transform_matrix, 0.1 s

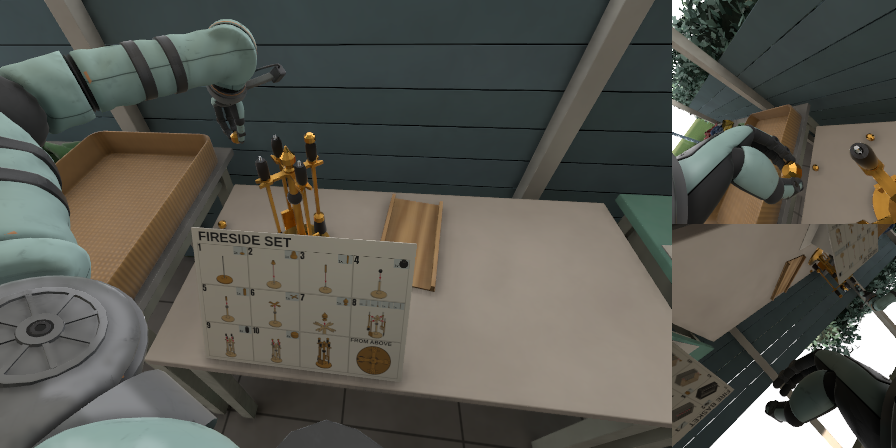R 460 -437 318, 97 -26 -2, 26 96 -5, 16, tips 13 25 105, 20 54 105, 6 53 105. L 475 536 353, -3 -4 -100, -24 -97 4, 17, tips 13 -24 104, 20 -54 105, 6 -54 106. Base. Head 32 44. Camera 101 44 701, 56 38 -74, 53 -85 -4
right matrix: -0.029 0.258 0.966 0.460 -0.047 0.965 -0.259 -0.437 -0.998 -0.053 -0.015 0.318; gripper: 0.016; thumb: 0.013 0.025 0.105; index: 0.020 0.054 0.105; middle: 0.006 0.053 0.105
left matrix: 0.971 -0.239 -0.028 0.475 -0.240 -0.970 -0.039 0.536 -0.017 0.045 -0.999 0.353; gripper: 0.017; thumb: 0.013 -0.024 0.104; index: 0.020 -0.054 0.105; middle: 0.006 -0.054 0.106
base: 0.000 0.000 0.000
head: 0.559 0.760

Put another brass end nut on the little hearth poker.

right matrix: -0.029 0.258 0.966 0.460 -0.046 0.965 -0.259 -0.437 -0.999 -0.052 -0.016 0.318; middle: 0.006 0.054 0.105
left matrix: 0.980 -0.201 -0.003 0.469 -0.201 -0.980 -0.003 0.491 -0.003 0.004 -1.000 0.362; gripper: 0.002; thumb: 0.014 -0.040 0.099; index: 0.019 -0.046 0.103; middle: 0.005 -0.045 0.102
head: 0.557 0.760
